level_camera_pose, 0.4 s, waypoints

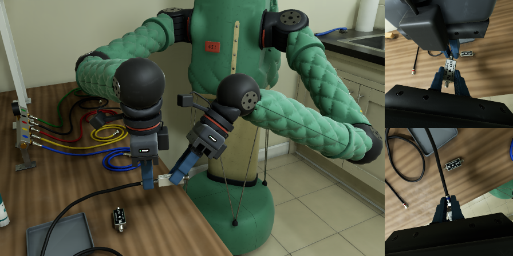R -95 397 557, -1 100 4, -13 -4 99, 12. L -40 395 568, -62 71 -34, -13 33 93, 24. Camera 534, -1 45 89, 100 1 0
R476599389499600504487496599012 L490599392438571466487533593024

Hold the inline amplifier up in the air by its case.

R477599389496595531488469594000 L490599393442549436492575565000
